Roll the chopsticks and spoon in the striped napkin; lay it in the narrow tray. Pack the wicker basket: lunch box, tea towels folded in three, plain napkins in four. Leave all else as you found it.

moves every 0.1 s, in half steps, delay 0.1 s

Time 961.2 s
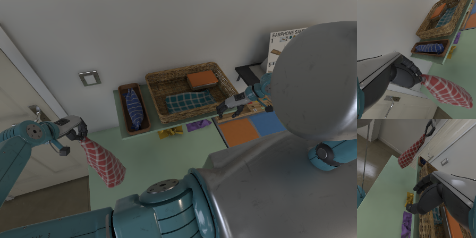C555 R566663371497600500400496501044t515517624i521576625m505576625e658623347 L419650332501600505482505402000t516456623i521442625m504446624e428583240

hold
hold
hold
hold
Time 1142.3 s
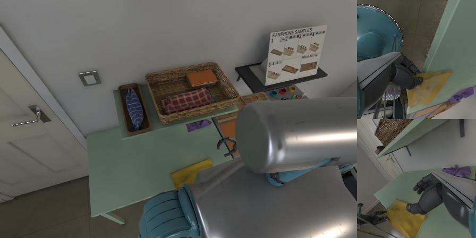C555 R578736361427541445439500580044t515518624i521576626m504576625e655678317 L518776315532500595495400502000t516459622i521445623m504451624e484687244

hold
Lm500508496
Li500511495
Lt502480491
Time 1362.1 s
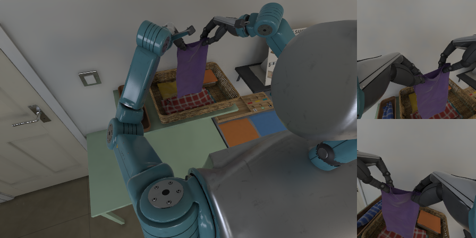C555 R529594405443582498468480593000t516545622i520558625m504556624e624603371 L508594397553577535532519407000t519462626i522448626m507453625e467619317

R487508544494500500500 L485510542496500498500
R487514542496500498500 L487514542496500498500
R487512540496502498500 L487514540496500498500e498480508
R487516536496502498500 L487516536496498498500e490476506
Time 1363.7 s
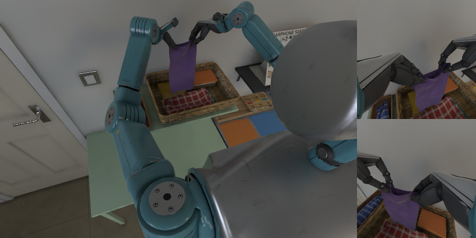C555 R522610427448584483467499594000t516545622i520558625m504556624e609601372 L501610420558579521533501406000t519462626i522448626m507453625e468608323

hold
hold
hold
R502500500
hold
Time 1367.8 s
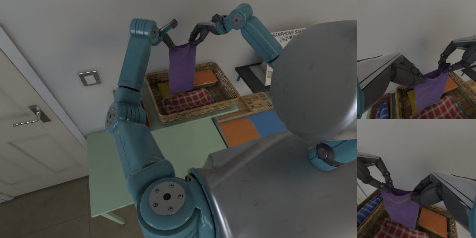C555 R522611427448584482467500594000t516545622i520558625m504556624e608601372 L501611420558579520533500406000t519462626i522448626m507453625e468608323

R496514508 L496514508
R496518508 L496516508
R496516506 L496516506
R498514502 L496516502
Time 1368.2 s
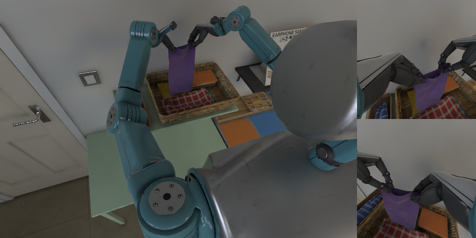C555 R521614428448584482467500594000t516545622i520558625m504556624e608602372 L500614421558579520533500406000t519462626i522448626m507453625e469608323

R498514500 L498514500
R498514496 L500512498
R500514494 L500514494
R504514490 L502514490
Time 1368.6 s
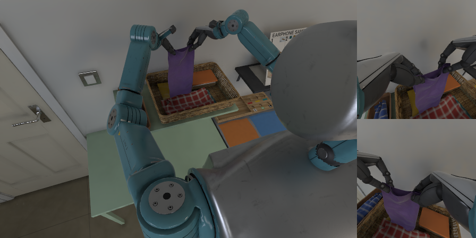C555 R521617428448584482467500594000t516545622i520558625m504556624e607604371 L500617421558579520533500406000t519462626i522448626m507453625e469610323

R506514488 L504514486
R506512484 L506512484
R506512482 L506512482
R506512482 L506512482
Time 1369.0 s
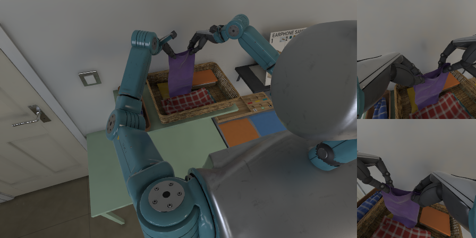C555 R522620425448584482467500594000t516545622i520558625m504556624e610607371 L501620418558579520533500406000t519462626i522448626m507453625e468614320

R508510480 L508512480
R509510476 L507510476
R509508474 L509508474
R509508474e522508497 L509508474
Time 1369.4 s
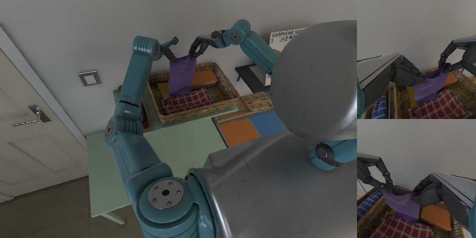C555 R523622420448584482467499594000t516545622i520558625m504556624e613610370 L502622413558579520533500406000t519462626i522448626m507453625e466618317

R509508474 L509510474
R509510474 L507510474
R509510476 L507510476
R507510476 L509510476
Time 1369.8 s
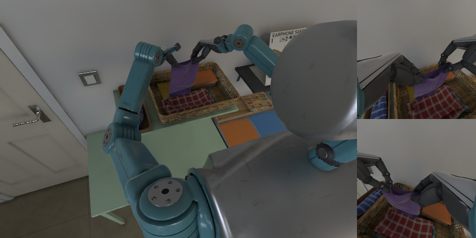C555 R525624415448584482467500594000t516545622i520558625m504556624e618612369 L504624408558579520533500406000t519462626i522448626m507453625e465622314

R507510478 L509512476
R507512478 L507512478
R507510478 L506510480
R506508486 L504506486
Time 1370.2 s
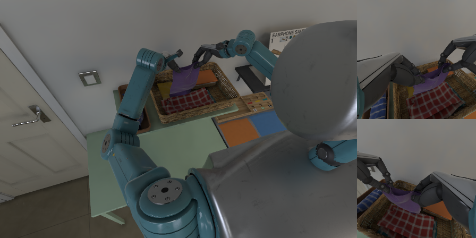C555 R527626410448583482467500594000t516545622i520558625m504556624e621615367 L506627403558579520533500406000t519462626i522448626m507453625e463625310

hold
hold
hold
hold
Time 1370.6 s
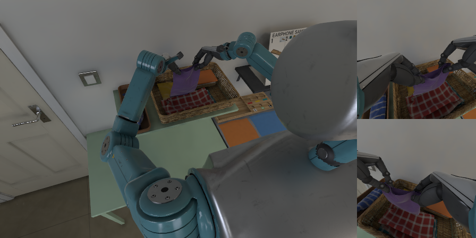C555 R527627409448584482467500594000t516545622i520558625m504556624e623616367 L506627401558579520533500406000t519462626i522448626m507453625e463626309

R500498500500500498500
hold
hold
hold
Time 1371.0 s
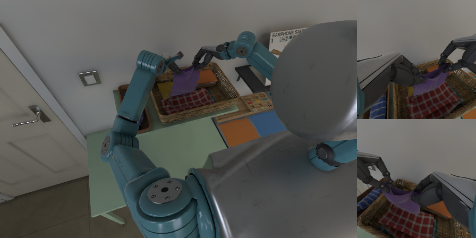C555 R527627409449584482467500594000t516545622i520558625m504556624e622616367 L506627401558579520533500406000t519462626i522448626m507453625e463626309

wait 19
R504500490 L504500490
R508500480 L508500480
R509500476 L509500476
R507502478 L507502478
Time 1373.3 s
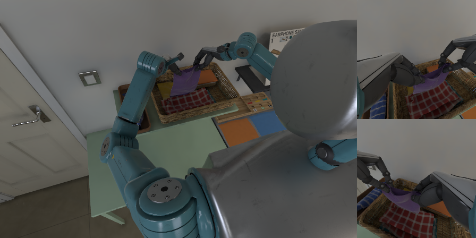C555 R528627407449584482467500594000t516545622i520558625m504556624e623616366 L507627400558579520533500406000t519462626i522448626m507453625e463627308

R508504480 L508504480
R508504480 L506504480
R508504480 L508504480
R508506480 L508506480
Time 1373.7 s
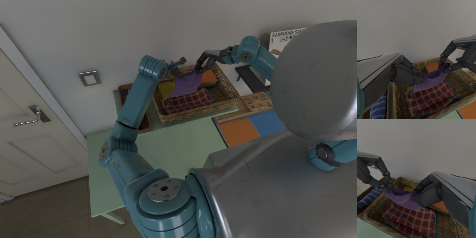C555 R530627402449584482467500594000t516545622i520558625m504556624e626618365 L509628395558579520533500406000t519462626i522448626m507453625e462629305

R508510482 L506510482
R506514484 L506514482
R504516486 L506516486
R504516488 L504518488
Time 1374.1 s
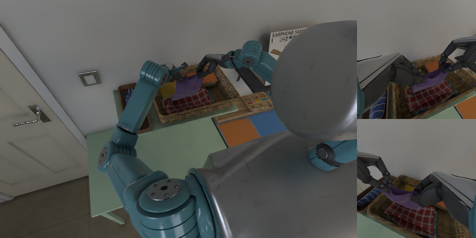C555 R531629398449584482467500594000t516545622i520558625m504556624e628620364 L510630391558579520533500406000t519462626i522448626m507453625e461631302

R504518490 L504518490
R504520492 L504518492
R504522494 L502522494
R502524494 L502526494
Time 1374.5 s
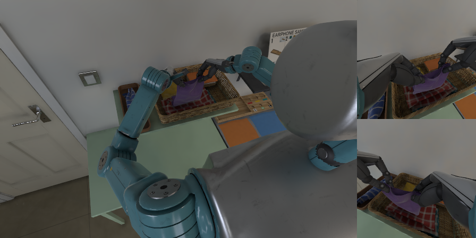C555 R532633396449584482467500594000t516545622i520558625m504556624e630622362 L511633389558579520533500406000t519462626i522448626m507453625e461634300

R502528496 L502528496e496508486
R500528496 L500528496
R500518498 L500518498
L500506500
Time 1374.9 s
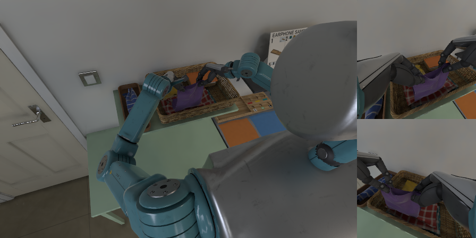C555 R532639395449584482467500594000t516545622i520558625m504556624e631625360 L511639388558579520533500406000t519462626i522448626m507453625e461636297

hold
hold
hold
hold
hold
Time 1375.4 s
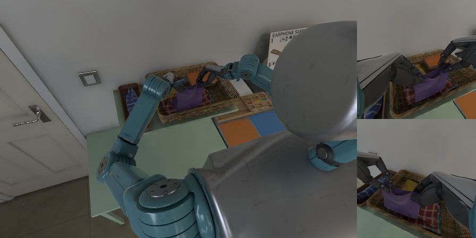C555 R532640395449584482467500594000t516545622i520558625m504556624e631625360 L511640388558579520533500406000t519462626i522448626m507453625e461636296

hold
hold
hold
hold
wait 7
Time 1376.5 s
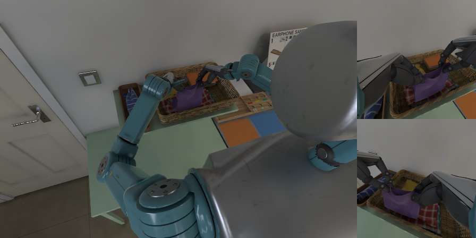C555 R532640395449584482467500594000t516545622i520558625m504556624e631625360 L511640388558579520533500406000t519462626i522448626m507453625e461636296

hold
hold
hold
hold
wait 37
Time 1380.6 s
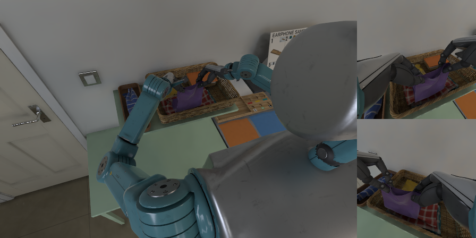C555 R532640395449584482467500594000t516545622i520558625m504556624e631625360 L511640388558579520533500406000t519462626i522448626m507454625e461636296

hold
hold
hold
hold
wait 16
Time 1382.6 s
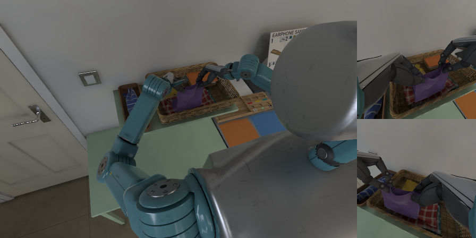C555 R532640395449584482467500594000t516545622i520558625m504556624e631625360 L511640388558579520533500406000t519462626i522448626m507454625e461636296

hold
hold
hold
hold
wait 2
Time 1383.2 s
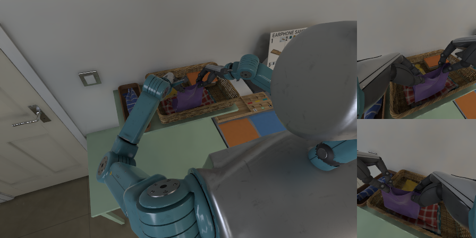C555 R532640395449584482467500594000t516545622i520558625m504556624e631625360 L511640388558579520533500406000t519462626i522448626m507454625e461636296

hold
hold
hold
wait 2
R498488506 L498488506
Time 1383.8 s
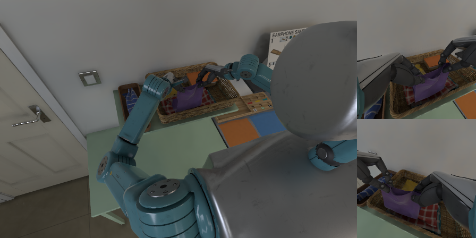C555 R532640395449584482467500594000t516545622i520558625m504556624e631625360 L511640388558579520533500406000t519462626i522448626m507454625e461636296

R496478514 L494478512
R494472518 L492472518
R492474520e490480514 L492472520
R492472520e488478516 L492472520
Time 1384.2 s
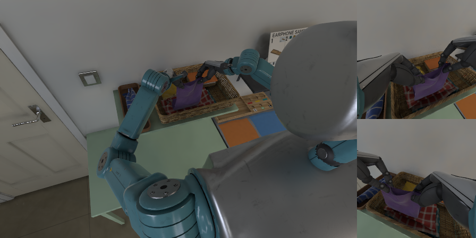C555 R531635398449584482467500594000t516545622i520558625m504556624e630623362 L510635390558579520533500406000t519462626i522448626m507454625e461634299

R491470522 L492472520
R491470522 L491470522
R491470524 L491470524
R491470526 L489470528
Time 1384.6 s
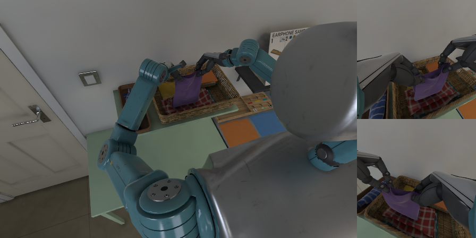C555 R529629402449584482467500594000t516545622i520558625m504556624e626619365 L508629395558579520533500406000t519462626i522448626m507454625e461630304

R489468530 L489468530
R489466532 L487464532
R489464534 L487466534
R487468532 L487470532
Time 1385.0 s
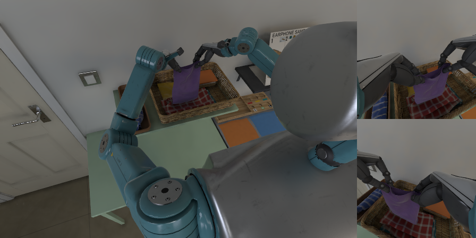C555 R527622409449584482467500594000t516545622i520558625m504556624e622614368 L506622402558579520533500405000t519462626i522448626m507454625e462624310

R489474532 L489474530
R491478528 L489478528
R491480526 L491480526
R491484524 L491482522
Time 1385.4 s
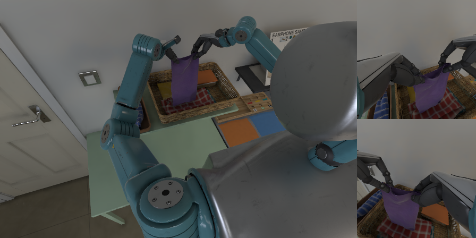C555 R525617415449584482467500594000t516545622i520558625m504556624e617609370 L503617408558579520533500405000t519462626i522448626m507454625e464618315

R493486522 L491486522
R492486520 L490488520
R492488520 L492488520
R492492518 L494492518
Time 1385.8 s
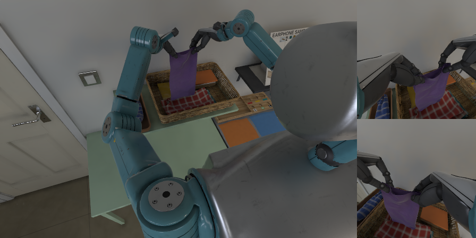C555 R523614420449584482467500594000t516545622i520558625m504556624e613606371 L502614413558579520533500405000t519462626i522448626m507454625e465614319

R494494516 L494494516
hold
R500500504 L498500502
hold
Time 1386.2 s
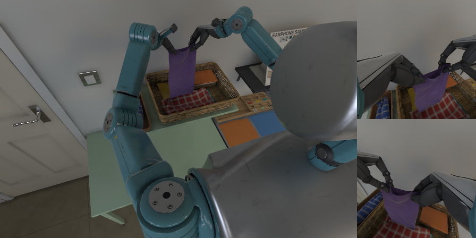C555 R522613423449584482467500594000t516545622i520558625m504556624e610604372 L501613415558579520533500406000t519462626i522448626m507454625e466612320

R500500500
hold
hold
hold
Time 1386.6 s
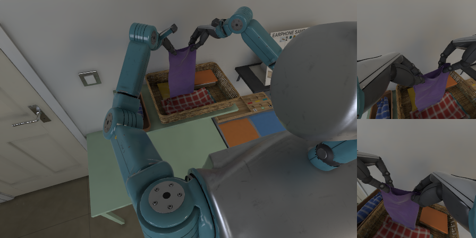C555 R522613423449584482467500594000t516545622i520558625m504556624e610604371 L501613415558579520533500406000t519462626i522448626m507454625e466612320

hold
hold
hold
hold
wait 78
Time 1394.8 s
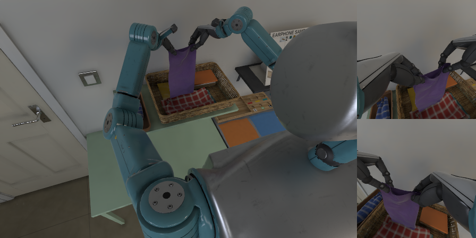C555 R522613423449584482467500594000t516545622i520558625m504556624e610604371 L501613415558579520533500406000t519462626i522448626m507454625e466612320

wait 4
R498508504 L498508504
R496516508 L496518508
R496522508 L496522508
R498522504 L496522504
R500522496 L500522496
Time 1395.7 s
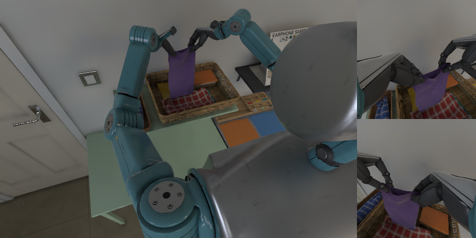C555 R521616424449584482467500594000t516545622i520558625m504556624e610605371 L500616417558579520533500406000t519462626i522448626m507454625e467613320

R504520490 L504522490
R506520484 L506520486
R508520482 L506520482
R508518482 L506516480
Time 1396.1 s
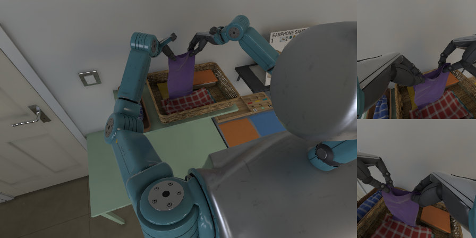C555 R522620422449584482467500594000t516545622i520558625m504556624e611608370 L501620415558579520533500406000t519462626i522448626m507454625e466616318

R508516480 L508514480
R507514478 L507514478
R507512478e522510495 L507512478
R507510478 L507512478
